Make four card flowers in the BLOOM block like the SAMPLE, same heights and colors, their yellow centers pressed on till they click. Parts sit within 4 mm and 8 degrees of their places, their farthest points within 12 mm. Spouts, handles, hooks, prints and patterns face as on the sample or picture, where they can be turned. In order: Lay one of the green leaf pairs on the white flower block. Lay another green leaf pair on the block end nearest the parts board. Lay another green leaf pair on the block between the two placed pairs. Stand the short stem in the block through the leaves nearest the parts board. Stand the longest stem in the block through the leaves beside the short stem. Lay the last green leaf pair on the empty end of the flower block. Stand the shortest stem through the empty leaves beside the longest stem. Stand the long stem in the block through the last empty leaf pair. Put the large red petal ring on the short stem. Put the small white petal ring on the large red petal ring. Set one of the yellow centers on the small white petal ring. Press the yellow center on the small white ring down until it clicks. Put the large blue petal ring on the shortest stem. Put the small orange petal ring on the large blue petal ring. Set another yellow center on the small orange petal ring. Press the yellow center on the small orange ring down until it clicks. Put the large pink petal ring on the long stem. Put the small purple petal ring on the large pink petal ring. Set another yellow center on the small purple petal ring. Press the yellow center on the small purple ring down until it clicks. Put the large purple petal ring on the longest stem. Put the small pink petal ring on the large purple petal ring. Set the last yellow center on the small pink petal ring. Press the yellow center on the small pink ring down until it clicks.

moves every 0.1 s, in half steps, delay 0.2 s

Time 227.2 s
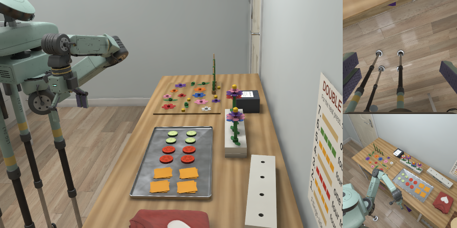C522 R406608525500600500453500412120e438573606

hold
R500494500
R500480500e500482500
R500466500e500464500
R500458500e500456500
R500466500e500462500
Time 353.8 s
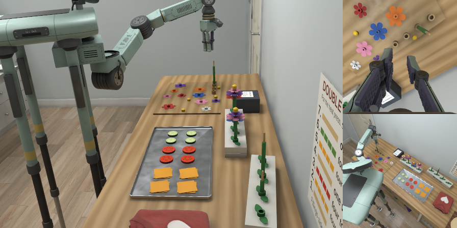C522 R546600704500600500572500570023e461566692

R500500500
hold
hold
hold
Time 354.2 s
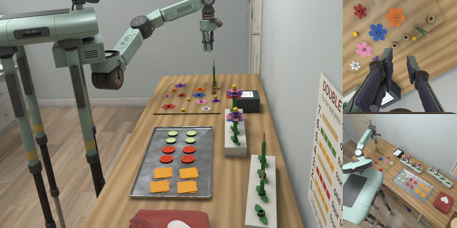C522 R547600704500600500572500570023e461566692

R510516522500498500500
R519534544
R528552560500496500500
R531558565500494500500
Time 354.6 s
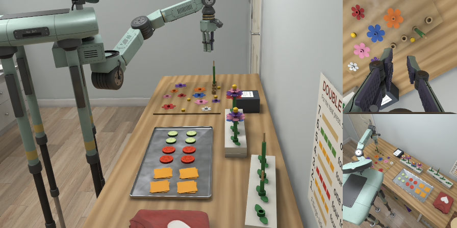C522 R548603709500600500571500570023e464568692

R524552553
R516540534502498499500
R509522516
hold
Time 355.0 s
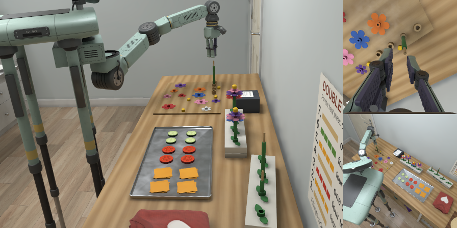C522 R554614720500600499569501573023e471575691

R500500500
hold
hold
hold
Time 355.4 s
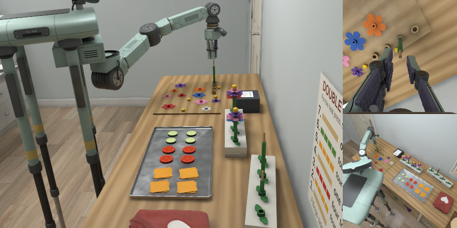C522 R554615720500600500569500573023e471575691

hold
hold
R501500497
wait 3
R501520502
R502544504
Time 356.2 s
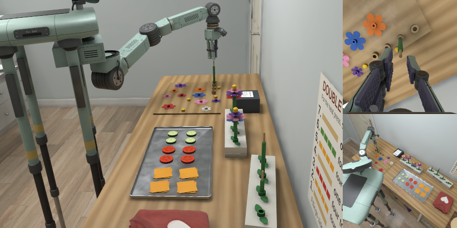C522 R554615720500600500569500573023e471575691

R502560504
R501562502
R500552500
R500540500
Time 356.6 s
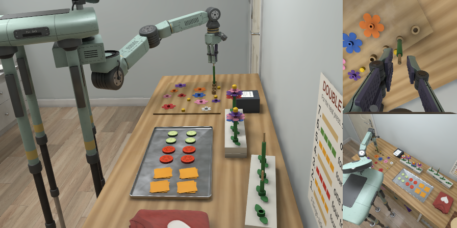C522 R554622720500600500569500572023e470579693

R500524500
hold
hold
R500500500500500500483
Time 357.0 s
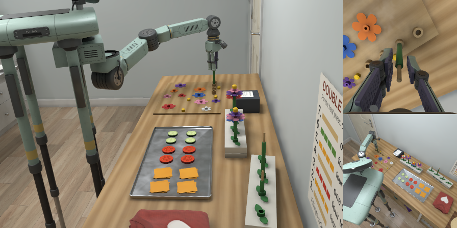C522 R554631720500600500569500573023e468583695

R500500500
hold
hold
hold
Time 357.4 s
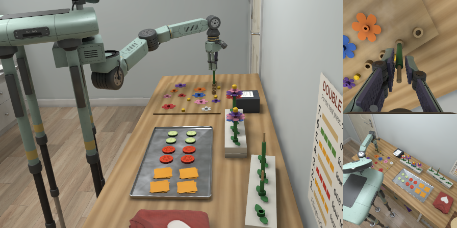C522 R554631720500600500569500573014e468583695

hold
hold
hold
R500472500
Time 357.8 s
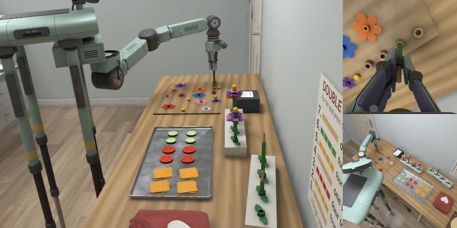C522 R554631720500600500569500573009e468583695

R500440500
R500412500
R500402500
R496396497
